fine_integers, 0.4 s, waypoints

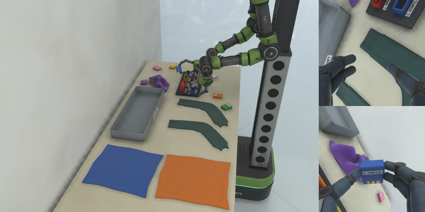R 484 -55 129, 96 22 -15, 23 -38 89, 37, tips 0 -26 145, 12 29 146, -12 27 147. L 351 205 106, 54 -10 -84, -80 -37 -47, 57, tips 0 38 145, 12 -37 147, -12 -37 146. Base. Camera 151 1810 1080, 22 -80 -55, -97 -23 -4
48355,-5513,12942,15791,12801,15659,3702,0,-2612,14534,1152,2891,14604,-1151,2711,14661,35062,20547,10552,-22979,16060,-7538,5749,0,3780,14532,1152,-3693,14668,-1152,-3665,14632,0,0,0

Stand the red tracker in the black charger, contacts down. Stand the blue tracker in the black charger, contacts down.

45573,-2196,13259,19904,7992,17559,2197,0,-1506,14237,1152,2456,14505,-1152,1301,14259,33281,24326,9860,-18817,21184,-4143,5757,0,3758,14532,1152,-3794,14671,-1151,-3621,14630,12,-11,-2
